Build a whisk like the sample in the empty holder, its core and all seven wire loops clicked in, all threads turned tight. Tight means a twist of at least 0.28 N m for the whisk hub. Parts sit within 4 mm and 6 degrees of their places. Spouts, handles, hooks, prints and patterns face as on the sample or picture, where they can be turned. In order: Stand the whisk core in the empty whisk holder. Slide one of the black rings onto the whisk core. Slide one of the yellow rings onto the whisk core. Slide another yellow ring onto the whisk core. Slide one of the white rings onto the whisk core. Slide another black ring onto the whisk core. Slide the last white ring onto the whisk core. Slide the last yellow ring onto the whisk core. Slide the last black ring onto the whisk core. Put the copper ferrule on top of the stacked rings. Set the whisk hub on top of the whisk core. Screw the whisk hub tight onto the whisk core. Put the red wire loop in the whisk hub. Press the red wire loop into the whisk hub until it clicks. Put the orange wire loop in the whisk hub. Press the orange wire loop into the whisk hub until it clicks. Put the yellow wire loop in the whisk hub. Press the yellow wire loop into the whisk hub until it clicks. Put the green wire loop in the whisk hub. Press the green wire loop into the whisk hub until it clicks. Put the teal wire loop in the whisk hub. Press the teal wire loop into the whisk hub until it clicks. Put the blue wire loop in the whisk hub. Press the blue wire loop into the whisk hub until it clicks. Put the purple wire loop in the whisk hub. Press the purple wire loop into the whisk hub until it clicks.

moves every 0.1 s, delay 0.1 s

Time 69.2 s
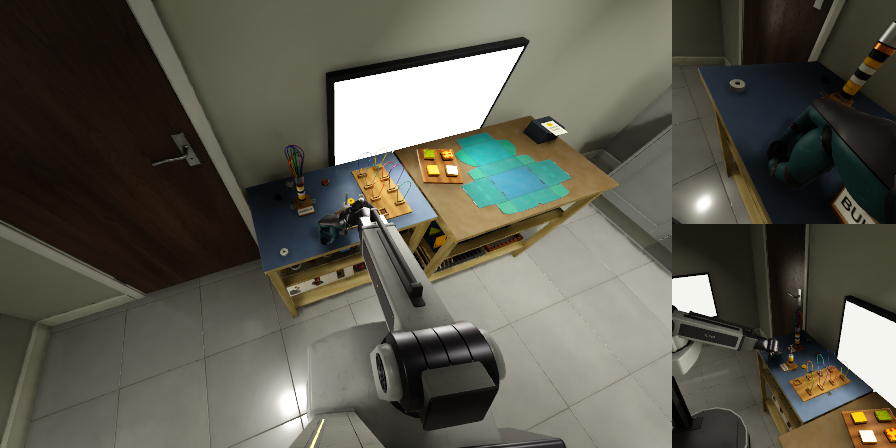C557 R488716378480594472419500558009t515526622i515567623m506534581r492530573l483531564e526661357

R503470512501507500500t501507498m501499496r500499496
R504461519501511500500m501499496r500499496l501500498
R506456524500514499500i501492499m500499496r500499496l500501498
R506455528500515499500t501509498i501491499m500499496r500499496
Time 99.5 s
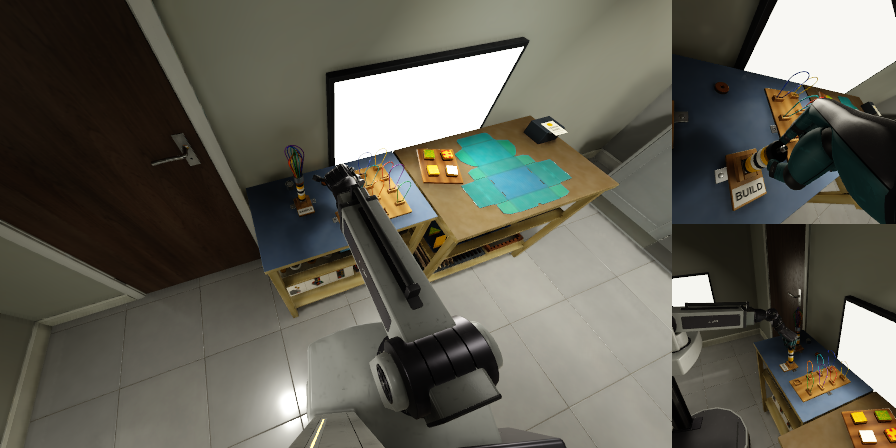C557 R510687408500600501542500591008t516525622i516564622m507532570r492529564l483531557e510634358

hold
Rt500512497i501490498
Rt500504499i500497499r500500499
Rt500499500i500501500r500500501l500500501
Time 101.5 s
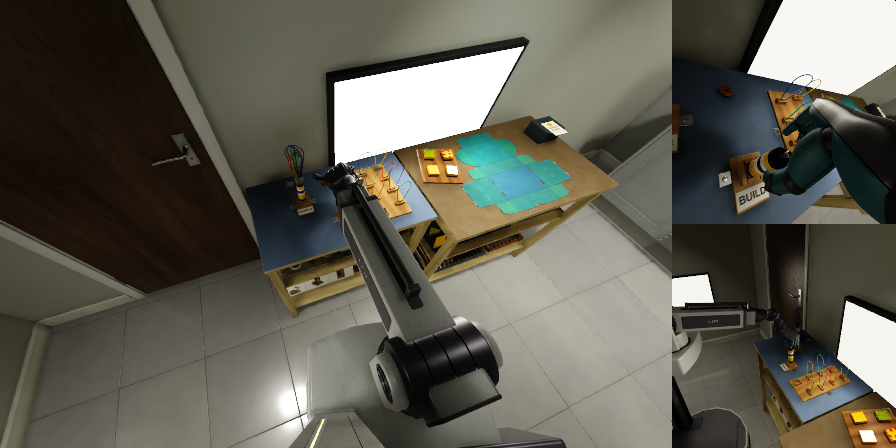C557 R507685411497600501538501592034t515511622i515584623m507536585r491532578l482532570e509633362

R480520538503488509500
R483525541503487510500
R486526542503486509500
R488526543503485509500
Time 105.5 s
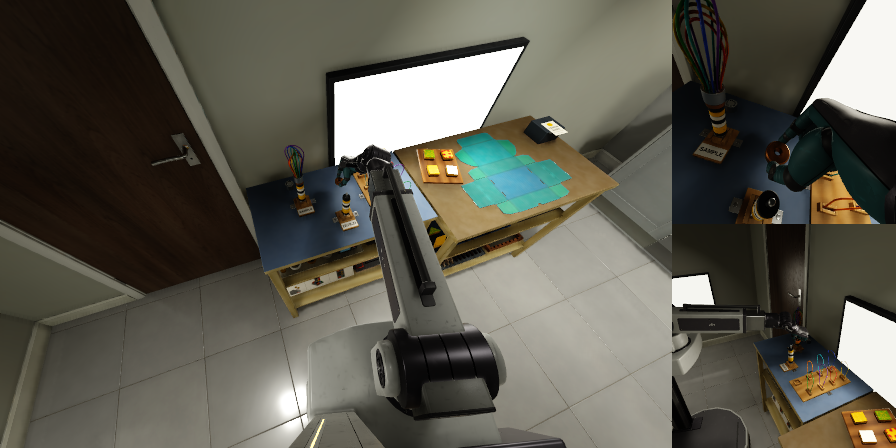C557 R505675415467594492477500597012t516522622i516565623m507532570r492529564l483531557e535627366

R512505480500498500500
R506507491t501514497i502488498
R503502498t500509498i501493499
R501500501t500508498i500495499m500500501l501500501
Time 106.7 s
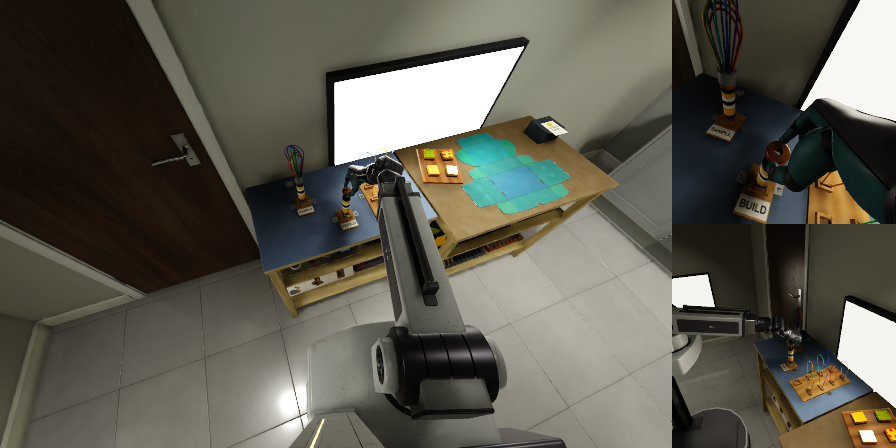C557 R510680409467594492475500597013t517522622i515566623m507533573r492529566l483531558e538632363

R500511501t499510498i501490498m500499499r500500498l501500500
R500504501t499510498i501493499m500499498r500500497
Rt500512497i501492498
Rt500511498i501494499m500500498
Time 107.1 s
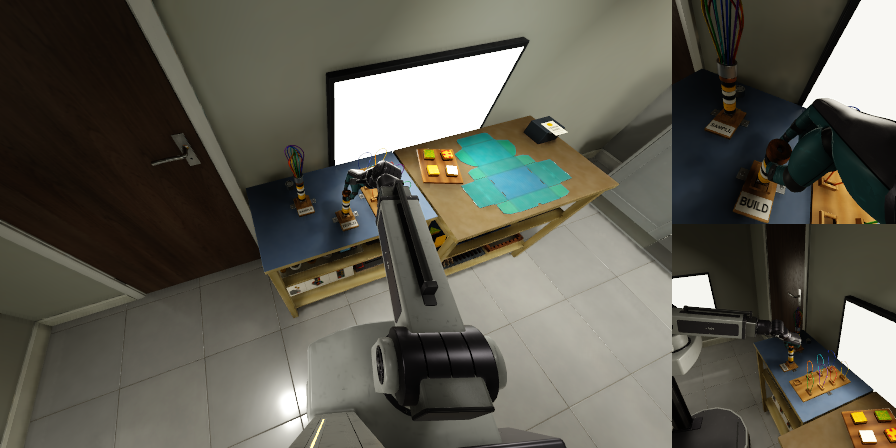C557 R510684408467594492475500597012t516521622i515565623m507532572r492529565l483531558e538634362

Rt500507499i500497500m500500499r500500499
Rt500502500i500499500m500500501l500500501
Rt500499500i500499500m500500501r500500501l500500501
Ri500501500r499500500l501500500
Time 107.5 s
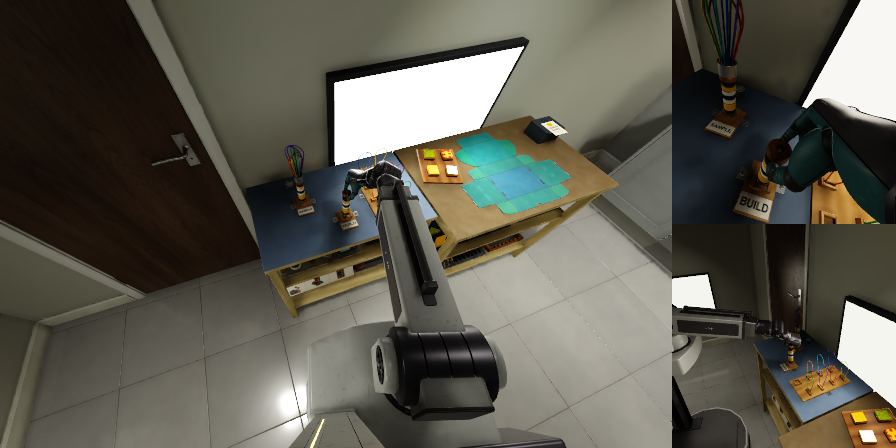C557 R510684409467594492475500597014t516520622i515565623m507532572r492529565l483531558e538634362

Rr500500499l501500500
Rt500500499i500502500r500500499
Rt500498500i500503500
Rt500494500i500509500m500501503r500500503l500500503
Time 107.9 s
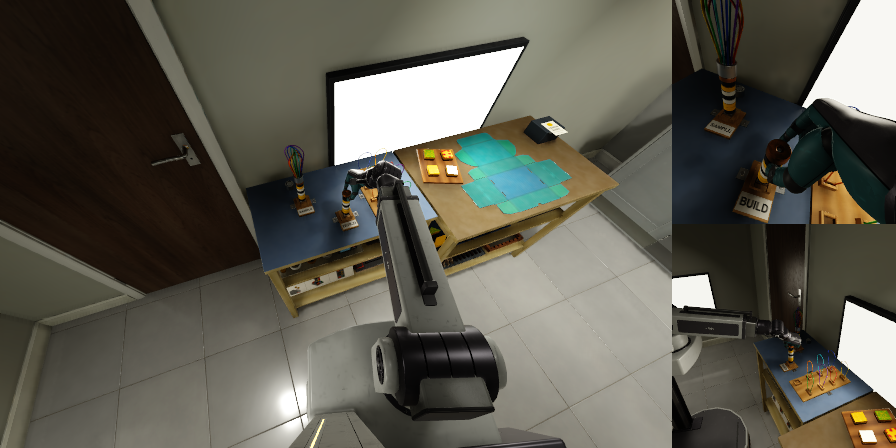C557 R510684409467594492475500597018t516517622i515568623m507533572r492529566l483531557e538634362

Rt500491500i500513500m500502506r500499505l500500505
Rt500490500i500514500m500502507r499502509l499501509
Ri500511500m499502510r499502507l500501508
Rt500497500m499502509l500501504
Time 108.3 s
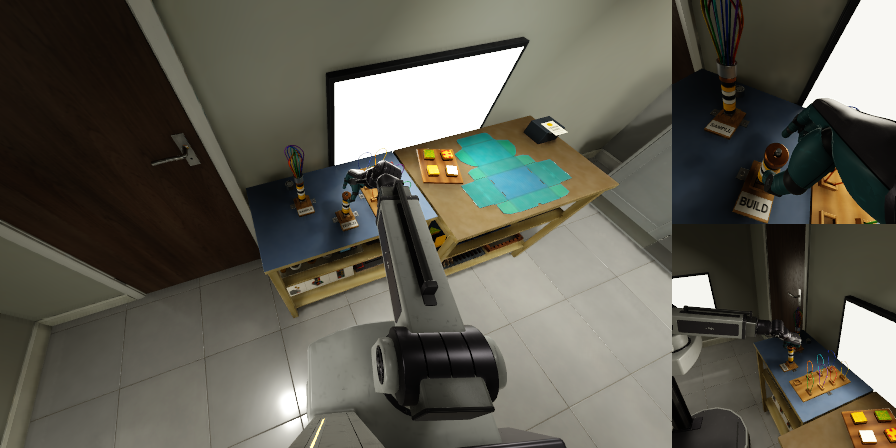C557 R510684409467594492475500597036t516508622i515583623m507535580r492530574l482531566e538634362

R501498501t499500500r500501503l500501502
R500489503500502500500t500502500l500501502
R499478505500505500500l500501504
R497466508500510498500t500502500r500500501
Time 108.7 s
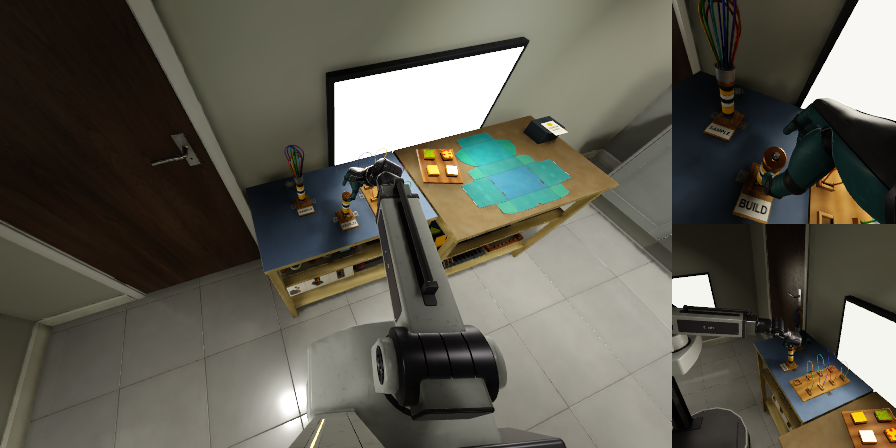C557 R509679410467594493478500598037t515508622i515586623m506536586r492531577l482532569e537630362

R495456513500515497500l500500502
R492452516500518497500
R489453518500520496500
R486454519501520495500
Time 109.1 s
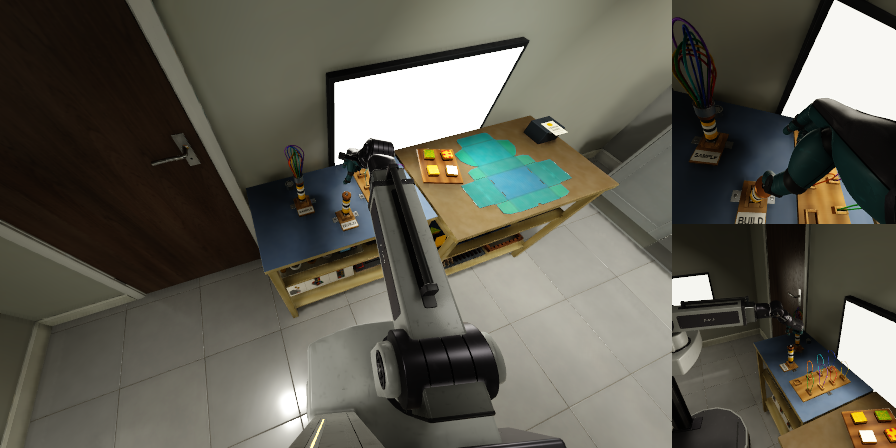C557 R505656417472596502509500600036t515509622i515586623m506536586r492531578l482532570e527613363

R483456521501520495500
R478459524500520495500
R473463526499520495500
R468469528499519494500
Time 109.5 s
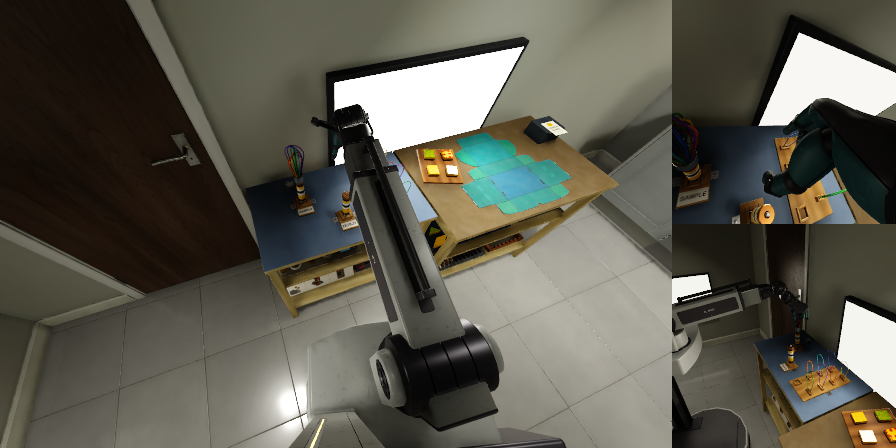C557 R495638428482598509538499592036t515509622i515586623m506536586r492531578l482532570e508597372

R463475529499518494500
R457484530499516494500
R454493531499514493500
R453504530498511494500
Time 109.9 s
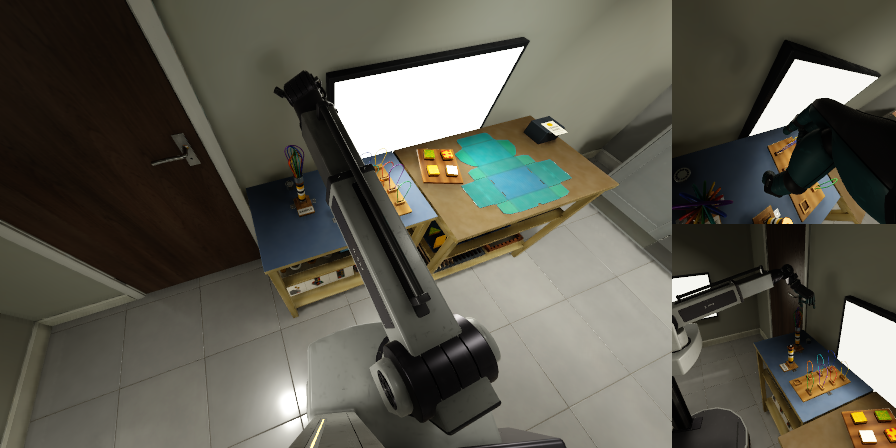C557 R479632439493599511557495582036t515509622i515586623m506536586r492531578l482532570e481590387

R453515527497509495500
R456526523497507495500
R461534519498506496500
R468543514498504498500
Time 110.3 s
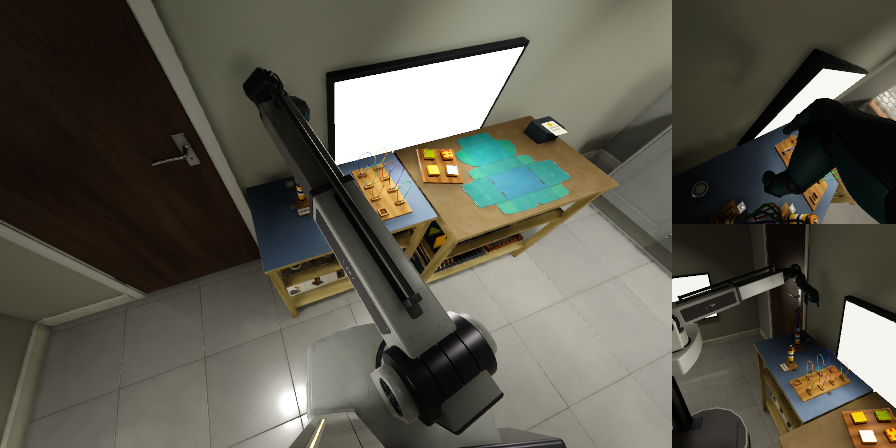C557 R460642449501600507566494575036t515509622i515586623m506536586r492531578l482532570e457598402

R475549510498502499500
R480552505498500500500
R486554502498500500500
R490555500498500501500
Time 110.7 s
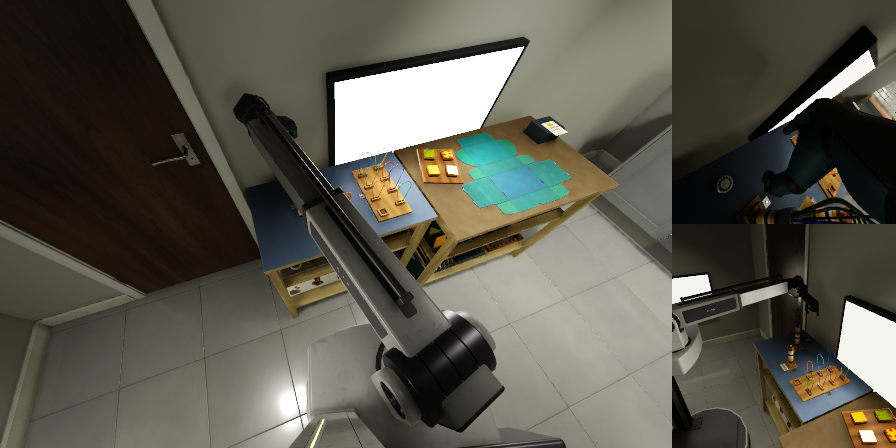C557 R450665452503600504567495574036t515509622i515586623m506536586r492531578l482532570e447617406

R492556498498499501500
R494556497498498502500
R497555496498498502500
R499553495
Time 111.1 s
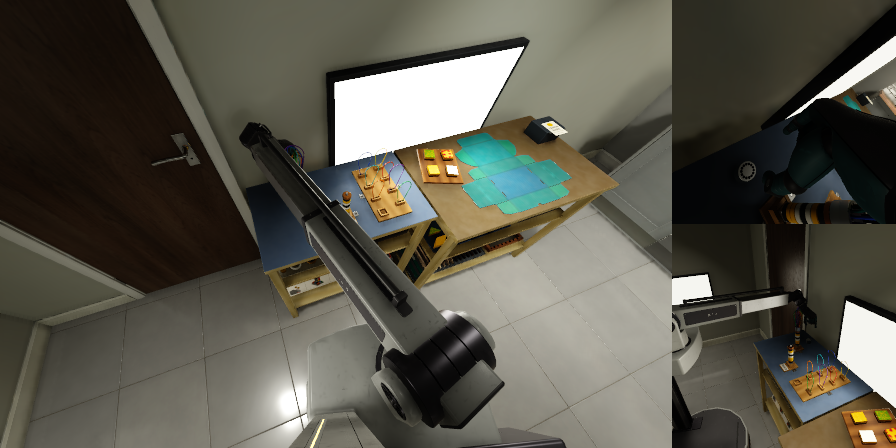C557 R450691447501600501565499576036t515509622i515586623m506536586r492531578l482532570e449639403

R500549495499499501500
R500538497499499502500
R501525498
R502512499
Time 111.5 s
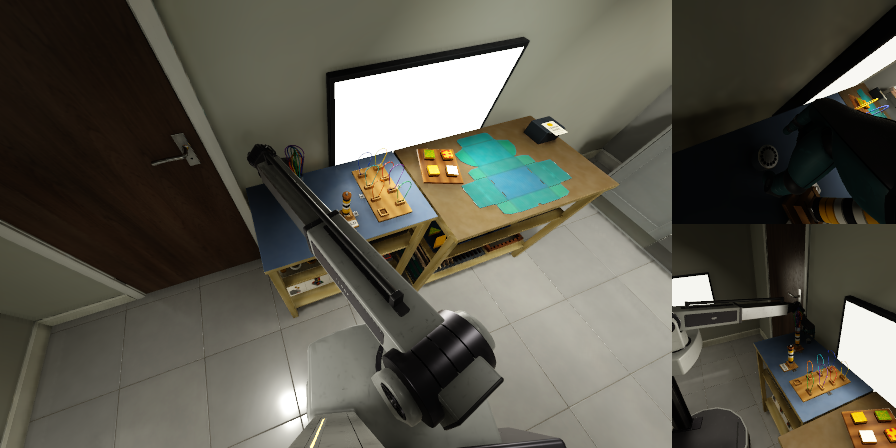C557 R450708445500600500565501576036t515509622i515586623m506536586r492531578l482532570e450654402

R501503500500499500500
hold
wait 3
R501499500
hold
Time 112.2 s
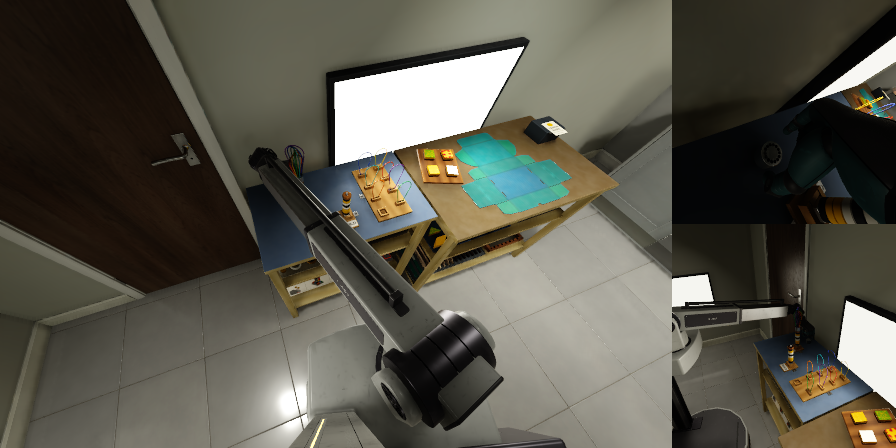C557 R447708449500600500564501577036t515509622i515586623m506536586r492531578l482532570e446654405

R501499500
hold
R501499501
hold
R501504501t500502500i500496500
R502513501t500505500i500492500
R502518501500501500500t500508500i500490500
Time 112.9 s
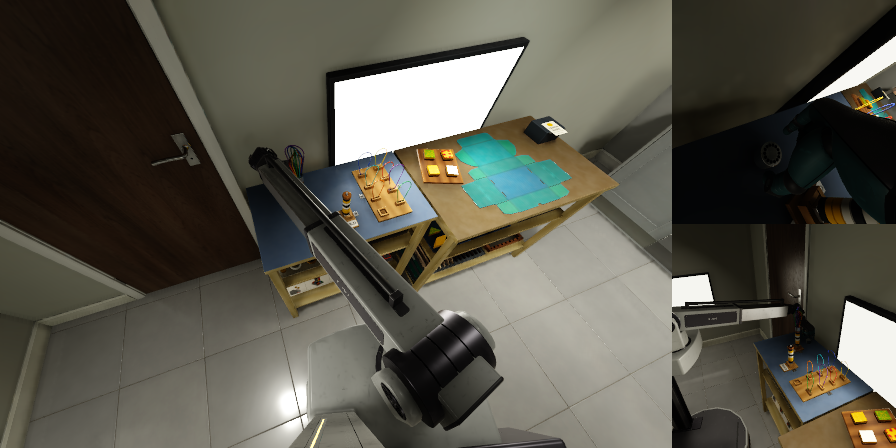C557 R447709449500600500564501577034t515510622i516583623m506536586r492531578l482532570e446656405

R501517501t500509500i500490500
R501511501t500507500i500489500
R501505500t500505500i500493500
Rt500505500
